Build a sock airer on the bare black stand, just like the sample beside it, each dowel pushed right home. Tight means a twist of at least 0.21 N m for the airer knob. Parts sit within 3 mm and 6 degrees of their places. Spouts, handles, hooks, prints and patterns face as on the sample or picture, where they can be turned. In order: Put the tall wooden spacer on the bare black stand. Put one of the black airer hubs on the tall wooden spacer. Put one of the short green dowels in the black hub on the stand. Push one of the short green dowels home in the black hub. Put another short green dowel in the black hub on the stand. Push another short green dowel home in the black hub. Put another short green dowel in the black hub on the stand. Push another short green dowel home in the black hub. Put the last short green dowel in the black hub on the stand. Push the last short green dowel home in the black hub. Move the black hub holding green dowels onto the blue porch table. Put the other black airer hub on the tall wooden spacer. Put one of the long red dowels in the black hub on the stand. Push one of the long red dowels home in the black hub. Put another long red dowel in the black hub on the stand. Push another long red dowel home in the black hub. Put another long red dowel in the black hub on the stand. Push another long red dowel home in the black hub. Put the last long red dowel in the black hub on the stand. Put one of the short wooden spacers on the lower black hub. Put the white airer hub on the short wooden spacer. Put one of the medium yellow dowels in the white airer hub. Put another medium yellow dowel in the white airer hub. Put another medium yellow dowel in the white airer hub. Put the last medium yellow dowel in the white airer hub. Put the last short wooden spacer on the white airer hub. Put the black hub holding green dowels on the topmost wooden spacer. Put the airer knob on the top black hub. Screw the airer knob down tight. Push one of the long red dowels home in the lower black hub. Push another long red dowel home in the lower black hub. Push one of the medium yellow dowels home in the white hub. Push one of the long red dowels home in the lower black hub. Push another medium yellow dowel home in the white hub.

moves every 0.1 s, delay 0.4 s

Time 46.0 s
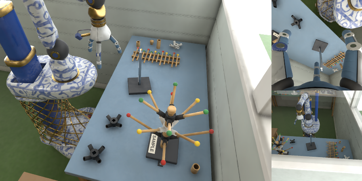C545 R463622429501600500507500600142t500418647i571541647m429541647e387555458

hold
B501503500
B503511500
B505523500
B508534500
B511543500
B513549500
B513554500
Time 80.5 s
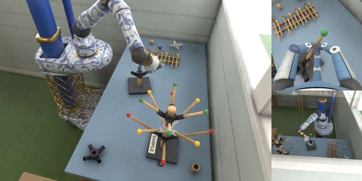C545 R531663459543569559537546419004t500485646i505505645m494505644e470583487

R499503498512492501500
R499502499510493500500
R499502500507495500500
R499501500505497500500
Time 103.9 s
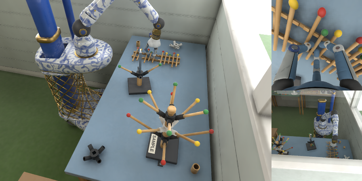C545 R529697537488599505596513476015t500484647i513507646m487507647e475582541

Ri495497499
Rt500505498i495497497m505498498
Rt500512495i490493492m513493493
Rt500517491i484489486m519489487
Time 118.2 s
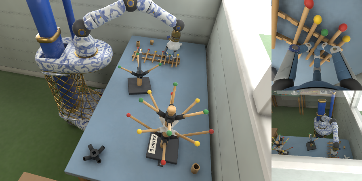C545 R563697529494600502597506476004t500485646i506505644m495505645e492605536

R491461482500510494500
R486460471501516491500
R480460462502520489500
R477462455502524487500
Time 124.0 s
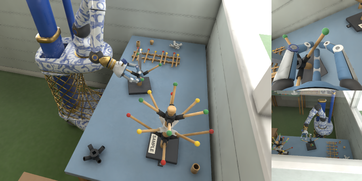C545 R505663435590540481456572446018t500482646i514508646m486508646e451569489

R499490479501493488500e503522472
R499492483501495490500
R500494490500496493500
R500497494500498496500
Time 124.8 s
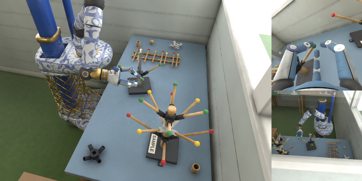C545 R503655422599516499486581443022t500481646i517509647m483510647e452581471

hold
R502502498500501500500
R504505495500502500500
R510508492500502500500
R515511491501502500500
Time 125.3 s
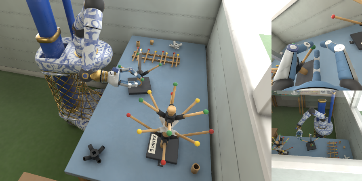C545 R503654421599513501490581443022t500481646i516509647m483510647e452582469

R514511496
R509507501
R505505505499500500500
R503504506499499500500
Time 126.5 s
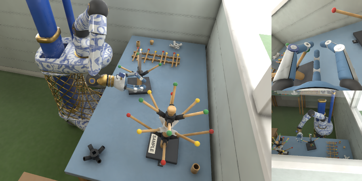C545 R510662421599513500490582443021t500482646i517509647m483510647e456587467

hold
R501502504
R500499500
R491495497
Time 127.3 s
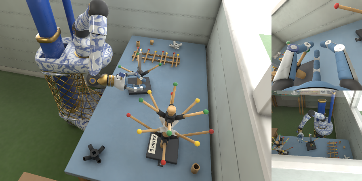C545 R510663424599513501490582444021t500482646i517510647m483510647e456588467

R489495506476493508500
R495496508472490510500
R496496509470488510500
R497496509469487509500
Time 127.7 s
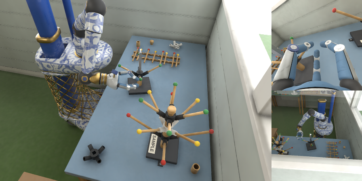C545 R500660422599516502489575435022t500481646i517510647m483510647e453586467

R498497509469485509500
R499497510471484509500e504489518
R499497510471483509500e504490519
R499498510472481508500
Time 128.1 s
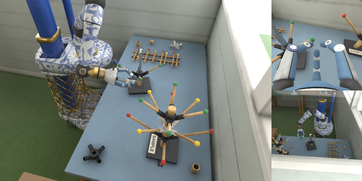C545 R498659425595529506491546411022t500481646i517510647m483510647e453580473

R499498510472479508500
R499498510473478507500
R499498511474477507500
R499498510476477506500
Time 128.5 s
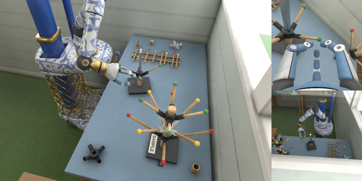C545 R497658430589545510510502401022t500481646i517510647m483510647e454575481

R500498510477476506500
R499499511478474505500
R499499511478472505500
R500500511480472504500e502497511
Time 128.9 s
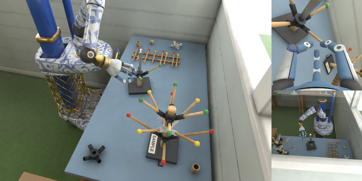C545 R496658435578561516546463419022t500481647i517510647m483510647e453571488

R501500511481471504500
R501500511482470503500
R502500511484470503500
R504502511485469503500
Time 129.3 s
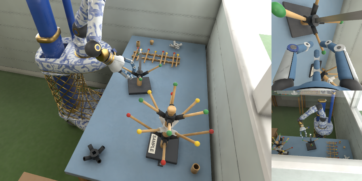C545 R495658440565573521573446459022t500481647i517510647m483510647e452568493

R506502510486469502500
R507503510488469501500
R508504510490470501500e511505502
R509505509493473501500
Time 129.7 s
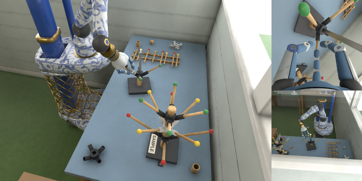C545 R496659445551582527583445509022t500481647i517510647m483510647e453567497

R508505507495479501500
R505505505497486500500
R504505504498492500500
R502503502499497500500
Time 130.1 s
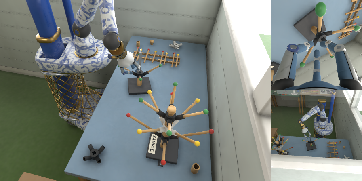C545 R498660449536588532569452554022t500481647i517510647m483510647e455568498

R500501501
hold
hold
Rt500498500i510506500m489506500
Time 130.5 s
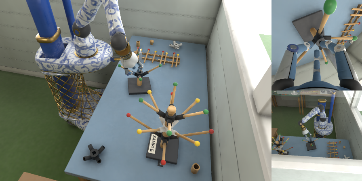C545 R500662451529589534558455568022t500481647i517510647m483510647e458569498

Ri511506500m489506499
Ri512507500m489507500
Ri511506500m489506500
hold
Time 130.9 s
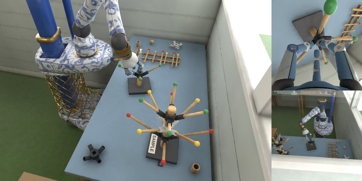C545 R500663452529589534557455568023t500481647i517510647m483510647e458569498

hold
hold
hold
hold
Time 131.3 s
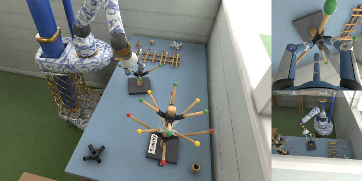C545 R500663451529589534558455568046t500479647i531518647m469518647e458569498

R501502501500501500500
R503506503500502500500
R505512506500504500500
R506516508500505500500
R506518508500504500500
R506517507
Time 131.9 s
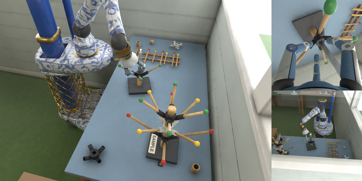C545 R500663452529589534558455568050t500479647i534519647m466519647e458569498

R505513505
R503508503
R501504501
hold
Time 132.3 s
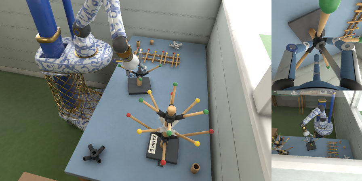C545 R503669455531589533562455564050t500479647i534519647m466519647e460570499

R500500500
hold
Ri491495500m508496500
Ri491495503m509495503
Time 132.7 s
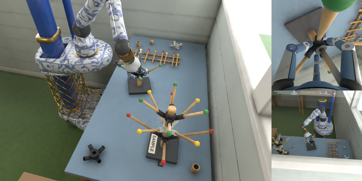C545 R504674456531589533562455564050t500479647i534519647m466519647e462572498

Ri491495503m509495503
Ri491495502m509495502
Ri490494501m511494501
Ri489495500
Ri487494499m513494499
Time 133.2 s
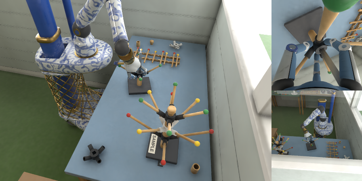C545 R504674456531589533562455564041t500479647i527516649m472516649e462572498

Ri485494497m515494497
hold
hold
R500497500
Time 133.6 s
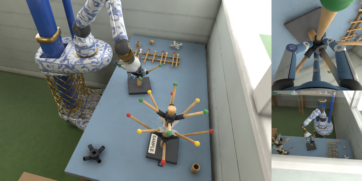C545 R504673456532589533562455564036t500479646i525513652m474514652e462571498

R500492500
R500482500e496495507
R499473499
R499465499
R499459499
R500456499
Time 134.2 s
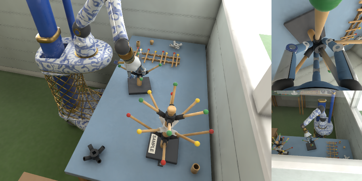C545 R505672456531589533562455564035t500479646i525511653m475512653e461571499

R500455499
R499456499
R499456499
R499456499
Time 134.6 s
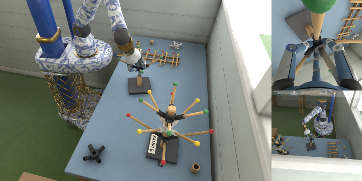C545 R504658456531589532562455564035t500479646i525510653m474513653e456566503

R499459498e494497503
R496472492
R492487485500497500500
R486506473500495500500
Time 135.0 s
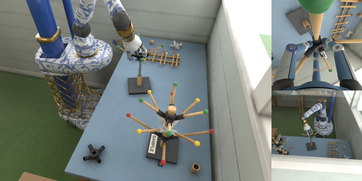C545 R504639456531589532562455564035t500479646i525510653m474513653e449562506

R482522465500493500500
R480534461500492500500
R477540460500491501500
R477542459500491500500
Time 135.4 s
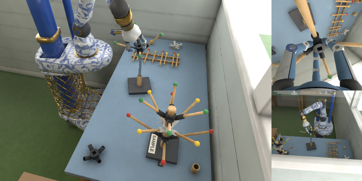C545 R502627453531590532561455565034t500479646i525510653m474511653e448562505

R478542460499491500500e514530461
R478543460499491500500
R479544460499491500500
R479544460499492500500
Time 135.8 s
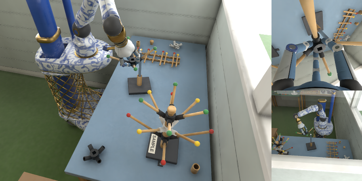C545 R494640437526589536553455572034t500479646i525510653m474511653e455570491

R479545461500492500500
R480546462500492500500
R481545465499492500500
R485541472499494499500e491542472
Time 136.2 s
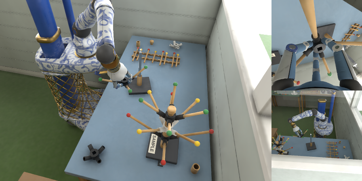C545 R486656422522589539544455578034t500479646i525510653m474511653e459585473

R490536480499496499500
R495526488499498500500
R498515495
R500507498
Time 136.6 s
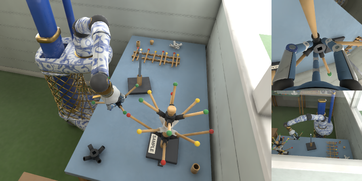C545 R475678404516589542532455583034t500479646i525510653m474511653e455604455

hold
hold
hold
hold
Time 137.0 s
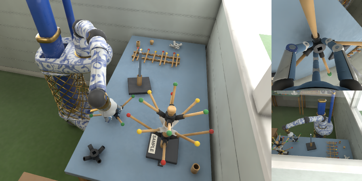C545 R472690398515589543529455584034t500479646i525510653m474511653e453615449

R500500501499500500500
R500501502497500501500
R500503502493499502500
R501504503491499502500
R501504503492500502500
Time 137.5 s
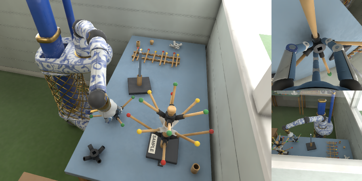C545 R472691397515589542529455585034t500479646i525510653m474511653e453615449

R500503502494500502500
R499503501
R500504501
R500503500
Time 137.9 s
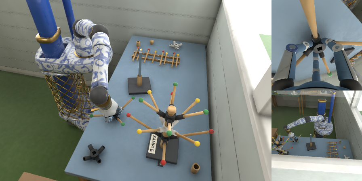C545 R473693398513593535529463588034t500479646i525510653m474511653e457610453

hold
hold
Ri507505500m493505500
Ri508507498m492507498
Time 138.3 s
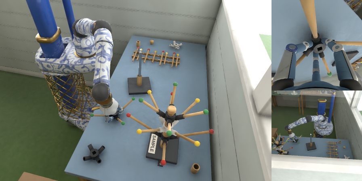C545 R473694399512595530530468590034t500479646i525510653m474511653e459607456

Ri507508498m493508498
R500500500i507507497m492507497
Ri504504497m496503497
Ri502502497m499501497
Rm501500497
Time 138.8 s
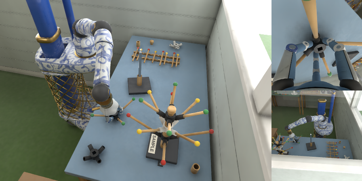C545 R473695398511595530530468590040t500479646i529513652m471514652e459608456

Ri500501498
hold
hold
hold
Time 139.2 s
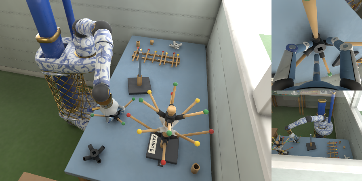C545 R473695398511595530530468590050t500479647i534519649m465519649e459608456

R499494498
R499487496
R498476493500501500500
R497466490499503501500
R495461487498510504500e495492501
R494462485497520507500e497493502
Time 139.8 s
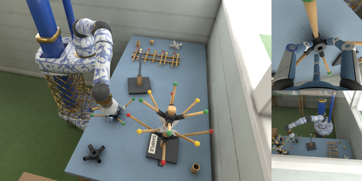C545 R472693398511595530530468590050t500479647i534520647m466519647e459607456

R494467485496529509500e499492504
R494472485494535509500e502491506
R494480485493538509500
R494487485493539508500
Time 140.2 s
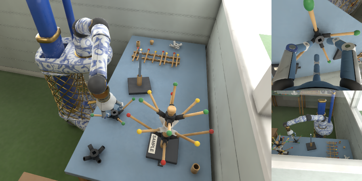C545 R470679393511596527541472587050t500479647i534520647m466519647e456604456

R494493484493540507500
R494497485492540505500
R494499485492539504500e511501507
R494499485492539503500
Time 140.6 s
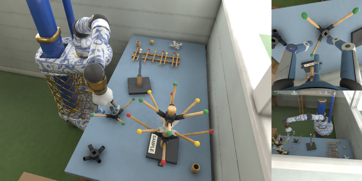C545 R468668386508599513582486555050t500479647i534520647m466519647e457601458

R494501484491540501500
R494500484490540499500
R494499484490540498500
R495500484490539497500e511508503
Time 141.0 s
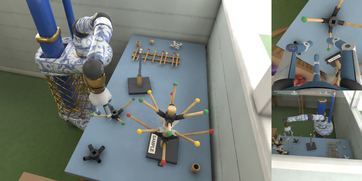C545 R465667380505600501600495508050t500479647i534520647m466519647e460600461

R495501484490539495500
R495503484490538494500
R494507483489538492500
R494512483488538491500
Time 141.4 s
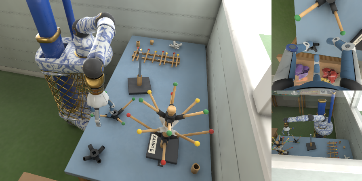C545 R462667371501599484583490445050t500479647i534520647m466519647e463601463

R495518483488537490500e512517501
R495523483489533490500e511521499
R495527484491526491500e507522496
R496527487494518493500
